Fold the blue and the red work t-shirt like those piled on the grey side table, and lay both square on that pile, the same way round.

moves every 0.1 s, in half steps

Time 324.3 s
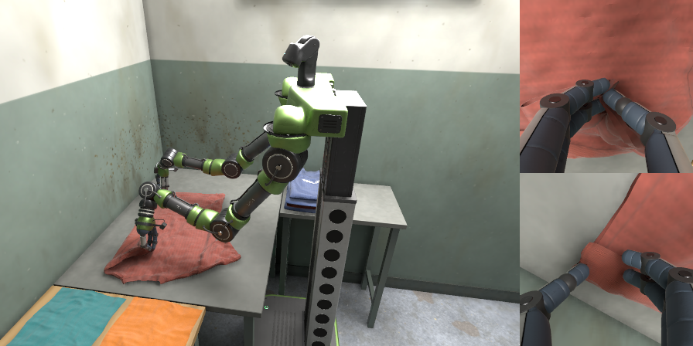C527 R366723637481598498562510423035t500473645i512525647m488525647e472670602 L389720510500600500478500402000t500505646i512495648m488495647e472680495

R490498499508462486500
R490494499508464488500t500501500
R491496502509466490500t500501500i500499500m500499499
R491494502508468492500
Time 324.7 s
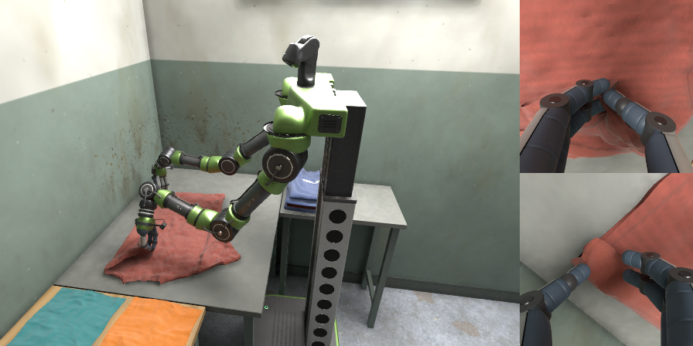C527 R364723637488599499577509437033t500474645i512524646m488524647e469666603 L389720510500600500478500402000t500505646i512495648m488495647e472680495

R491494502508472494500m500499500
R491492502505476495500
R496494501505482497500
R498496499502490499500
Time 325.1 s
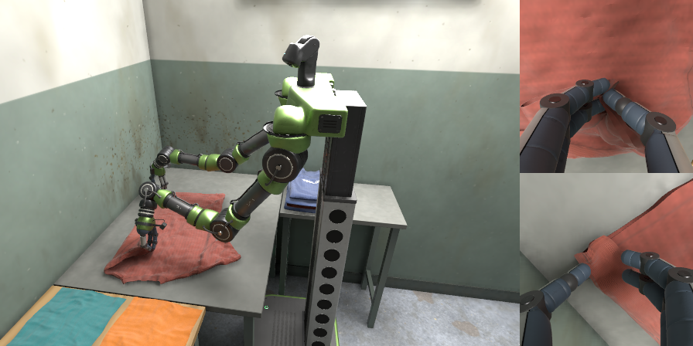C527 R363723637491600501584508447033t500474645i512524646m488524647e467664604 L389720510500600500478500402000t500505646i512495648m488495647e472680495

hold
hold
hold
R502502499
R502508499
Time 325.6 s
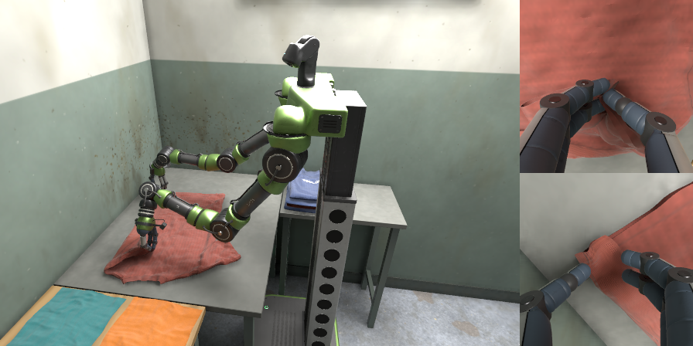C527 R363723637491600501585508448033t500474645i512524646m488524647e466664604 L389720510500600500478500402000t500505646i512495648m488495647e472680495

R502514499499500498500
R501520498
R499522498
R499524498501500498500
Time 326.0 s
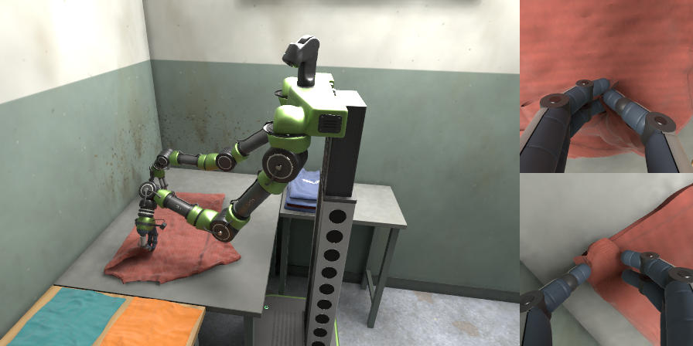C527 R362726637492600501585507448033t500474645i512524646m488524647e465662605 L389720510500600500478500402000t500505646i512495648m488495647e472680495

R501520498
R501516498501500498500
hold
R502504499
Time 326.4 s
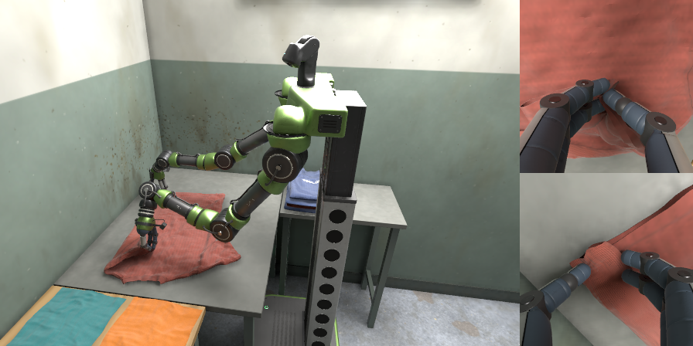C527 R362729637493600501585506448033t500474645i512524646m488524647e464660605 L389720510500600500478500402000t500505646i512495648m488495647e472680495

hold
Rt500501501
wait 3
R500498500t500505500i500496500m500495500
R498500501t500506500i500495500
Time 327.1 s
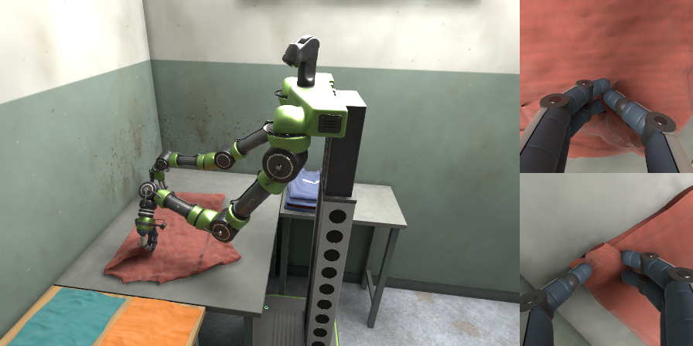C527 R362729637493600501585506448030t500476646i512523646m488523647e463660605 L389720510500600500478500402000t500505646i512495648m488495647e472680495

R495500503t500506500m500494500
R495500503t500506500i500495500m500494500
R495498503t500506500i500495500m500494500
R497498503t500506500i500495500m500494500
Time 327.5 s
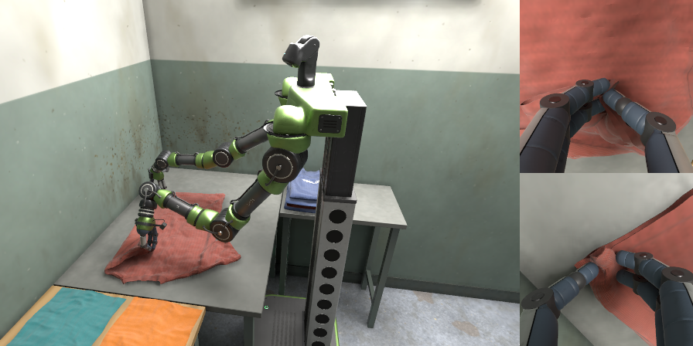C527 R361730638493600501585506448017t500484646i512517647m488517647e461657606 L389720510500600500478500402000t500505646i512495648m488495647e472680495

R497496503t500506499i500495500m500494499
R496496505t500506499i500495500m500493499
Rt500506500i500495500
Ri500495500m500494500
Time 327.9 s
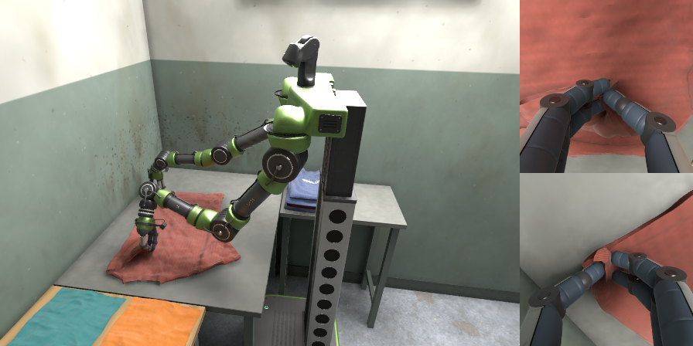C527 R360730639493600501585506448005t500490645i512513647m488512647e460654606 L389720510500600500478500402000t500505646i512495648m488495647e472680495

R502496499t500505500i500494500m500494500
Rt500506499i500494499m500493499
Rt500503499i500493499m500492499
Rt500502499i500492499m500496499
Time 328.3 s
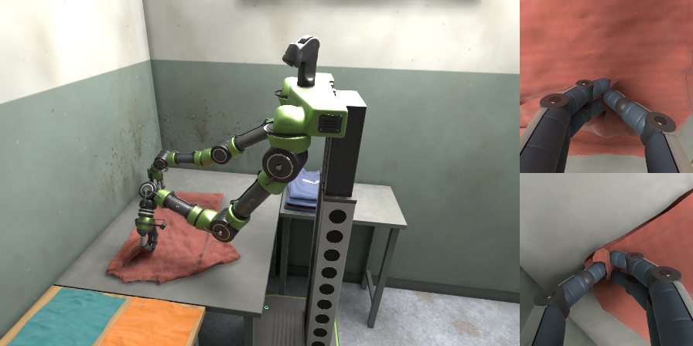C527 R359730639493600501585506448003t500491647i512510648m488510649e459654606 L389720510500600500478500402000t500505646i512495648m488495647e472680495

Rm500496498
Ri500491498
Rt500510496i500492496m500491496
R504498499t500521489i500483491m500482492
Rt500531481i500475486m500474487
Rt500533478i500473484m500472485
Rt500532479
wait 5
